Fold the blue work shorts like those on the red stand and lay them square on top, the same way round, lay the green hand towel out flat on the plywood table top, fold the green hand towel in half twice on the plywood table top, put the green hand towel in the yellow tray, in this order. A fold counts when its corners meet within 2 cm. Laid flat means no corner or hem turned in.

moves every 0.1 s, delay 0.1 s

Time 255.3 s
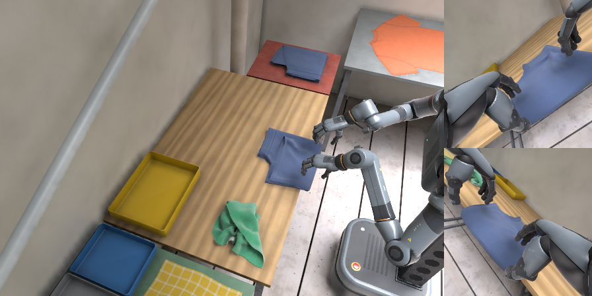C549 R618787509482598496402482502060t517508623i527585625m506585624r484585621e726776547 L600787467484598508589517458060t516492624i527415625m506415625r484415621e657784377

B460500500
B473500500
B487500500
hold
hold
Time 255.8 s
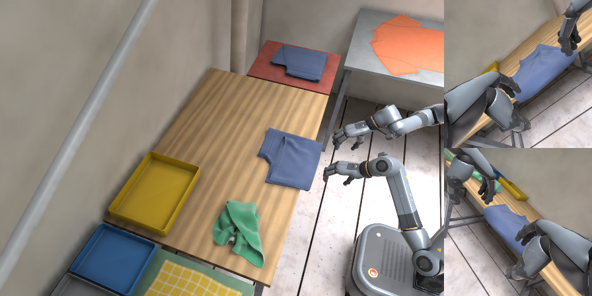C549 R635787501482598497402482502060t517508623i527585625m506585624r484585621e743776539 L617787459484598508589518458060t516492624i527415625m506415625r484415621e675784370

hold
hold
hold
hold
hold
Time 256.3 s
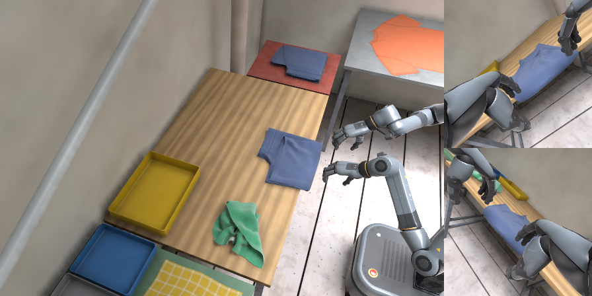C549 R635787501482598497402482502060t517508623i527585625m506585624r484585621e743776540 L617787459484598508589517458060t516492624i527415625m506415625r484415621e674784370

R498502501500500502500 L499502501501500502500
R497504502499501505500 L498504501502500504500
R496506503498501507500 L496506502503500507500
R495508504498502509500 L495508503504500508500
R493510506498502511500 L494510504505499510500
